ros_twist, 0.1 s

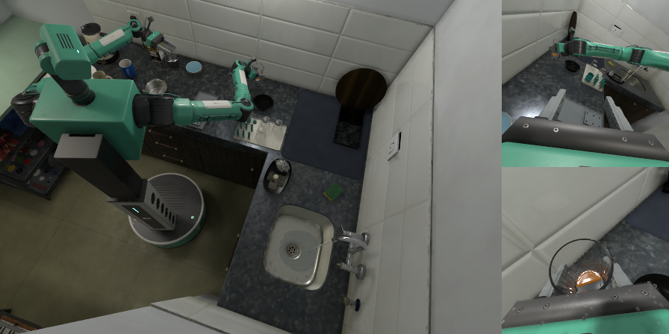R 686 -690 983, 46 -68 -57, -83 -56 -1, 67. L 649 -175 1176, -32 -88 -34, -93 22 30, 69. Base. Camera -570 -575 2223, 42 -4 -91, -1 -100 4

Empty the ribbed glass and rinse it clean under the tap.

right_twist: {linear: {x: -0.146, y: 0.127, z: 0.126}, angular: {x: 0.00, y: -0.01, z: -0.08}}
right_gripper: {position: 0.057}
left_twist: {linear: {x: 0.000, y: 0.000, z: 0.000}, angular: {x: 0.00, y: 0.00, z: 0.00}}
left_gripper: {position: 0.069}
cmd_vel: {linear: {x: 0.000, y: 0.000}, angular: {z: 0.00}}
